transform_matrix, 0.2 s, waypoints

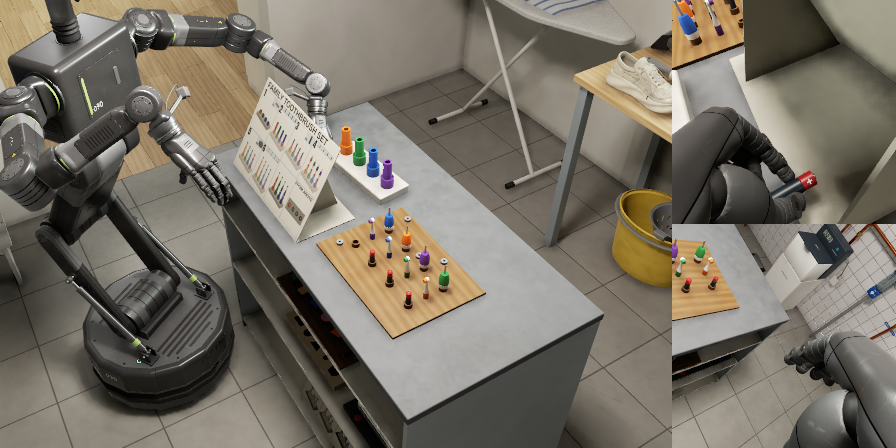R 559 -235 389, 0 0 -100, 100 0 0, 96, tips 15 -12 123, 21 106 124, 4 106 125, -13 107 122, -28 104 102. L 467 347 36, -26 -33 -91, -79 61 0, 2, tips 16 -34 124, 16 -59 125, 7 -44 66, -10 -42 58, -22 -41 53. Base. Camera 1398 -1172 1398, -35 64 -68, 89 46 -3
right matrix: 0.000 1.000 0.001 0.559 1.000 0.000 -0.003 -0.235 -0.003 0.001 -1.000 0.389; gripper: 0.096; thumb: 0.015 -0.012 0.123; index: 0.021 0.106 0.124; middle: 0.004 0.106 0.125; ring: -0.013 0.107 0.122; little: -0.028 0.104 0.102
left matrix: -0.552 -0.792 -0.260 0.467 -0.718 0.610 -0.335 0.347 0.424 0.002 -0.906 0.036; gripper: 0.002; thumb: 0.016 -0.034 0.124; index: 0.016 -0.059 0.125; middle: 0.007 -0.044 0.066; ring: -0.010 -0.042 0.058; little: -0.022 -0.041 0.053
base: 0.000 0.000 0.000

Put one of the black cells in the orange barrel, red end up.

right matrix: 0.000 1.000 0.003 0.560 1.000 0.000 -0.004 -0.235 -0.004 0.003 -1.000 0.389
left matrix: -0.552 -0.792 -0.260 0.464 -0.718 0.610 -0.335 0.357 0.424 0.002 -0.906 0.045; gripper: 0.000; thumb: 0.017 -0.039 0.123; index: 0.017 -0.055 0.124; middle: 0.007 -0.044 0.067; ring: -0.011 -0.042 0.058; little: -0.021 -0.040 0.053
